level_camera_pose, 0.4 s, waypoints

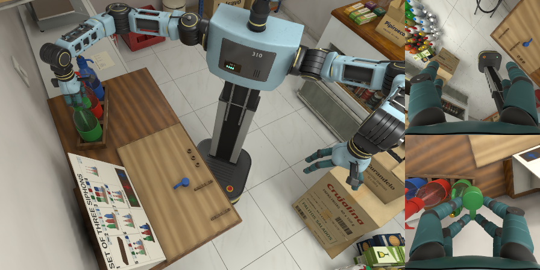R -422 825 663, 1 100 -1, 20 -1 -98, 28, tips 19 -22 129, 19 22 131, -19 11 130, -19 -10 130. L 405 660 314, 0 100 0, -94 0 35, 112, tips 19 66 131, 19 -66 131, -19 -66 131, -19 66 131. Base. Camera 1165, 5 84 54, 100 -7 0
R394706416501600499520499402028t500500500i500500500m500500500r500500500 L601665328500600500406500535112t500500500i500500500m500500500r500500500 B500500500

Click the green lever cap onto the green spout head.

R374703424500600500516500401013t500526488i500458475m500461471r500538472
